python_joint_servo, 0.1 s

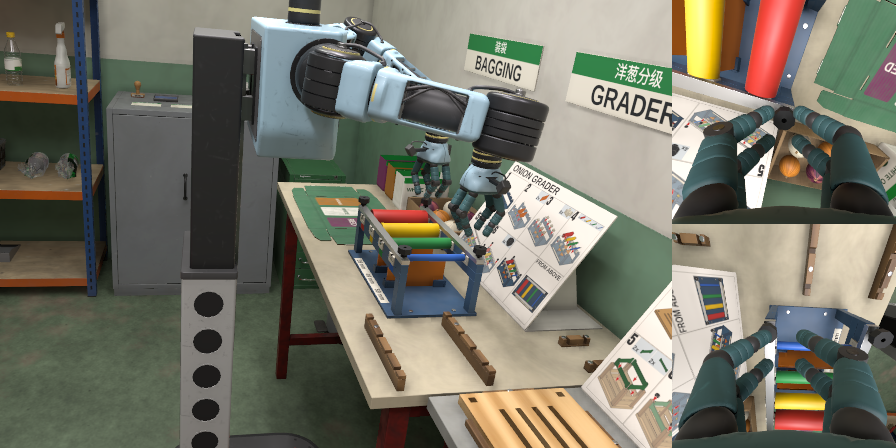R joints 84 34 -96 106 82 -82 -112, 430 -88 205, 0 0 -100, -100 -8 0, 24, tips 18 -20 131, 19 20 131, -19 20 131, -19 -20 131. L joints 104 51 -124 108 -89 65 162, 448 231 180, 0 0 -100, -32 95 0, 19, tips 19 17 131, 19 -18 131, -19 -18 131, -19 17 131. Torso joints 811. Base. Camera -127 -1169 620, 22 91 -35, 98 -20 10
right.servo_j([1.466, 0.602, -1.677, 1.856, 1.439, -1.435, -1.955])
right.gripper.move(0.024)
right.move_thumb(0.018, -0.020, 0.131)
right.move_index(0.019, 0.020, 0.131)
right.move_middle(-0.019, 0.020, 0.131)
right.move_ring(-0.019, -0.020, 0.131)
left.servo_j([1.812, 0.895, -2.172, 1.878, -1.545, 1.134, 2.827])
left.gripper.move(0.019)
left.move_thumb(0.019, 0.017, 0.131)
left.move_index(0.019, -0.018, 0.131)
left.move_middle(-0.019, -0.018, 0.131)
left.move_ring(-0.019, 0.017, 0.131)
torso.move(0.811)
base.move(0.000, 0.000, 0.000)

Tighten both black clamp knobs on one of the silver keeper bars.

right.servo_j([1.463, 0.571, -1.693, 1.784, 1.433, -1.415, -2.455])
right.move_index(0.019, 0.021, 0.131)
right.move_middle(-0.019, 0.021, 0.131)
